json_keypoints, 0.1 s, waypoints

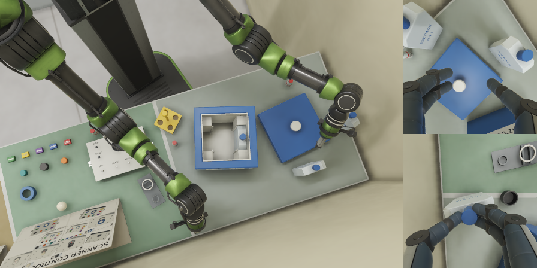R 707 -161 163, -4 -17 -98, -98 21 0, 13, tips 0 -18 144, 12 12 146, -12 12 146. L 735 423 213, 15 8 -98, 47 -88 0, 51, tips 0 35 145, 12 -34 146, -12 -34 146. Base. Camera 612 -54 1350, -12 9 -99, 57 82 1
{"right": {"points": [711.8, -140.4, 281.0, 723.2, -164.7, 162.8, 690.5, -157.6, 163.0], "thumb": [0.0, -18.3, 144.5], "index": [11.5, 12.2, 146.0], "middle": [-11.5, 12.3, 146.2]}, "left": {"points": [716.6, 413.2, 331.5, 751.8, 391.7, 213.4, 718.4, 454.8, 213.4], "thumb": [0.0, 34.6, 145.0], "index": [11.5, -33.9, 146.5], "middle": [-11.5, -33.9, 146.5]}, "base": [0.0, 0.0, 0.000]}

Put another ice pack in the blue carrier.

{"right": {"points": [707.4, -126.7, 353.0, 712.7, -149.6, 234.9, 693.2, -145.3, 234.9], "thumb": [0.0, 3.1, 134.5], "index": [11.5, -3.9, 138.9], "middle": [-11.5, -4.7, 139.0]}, "left": {"points": [716.3, 412.9, 331.7, 752.1, 391.0, 213.6, 718.0, 454.8, 213.6], "thumb": [0.0, 34.9, 145.0], "index": [11.5, -34.5, 147.0], "middle": [-11.5, -34.5, 147.0]}}
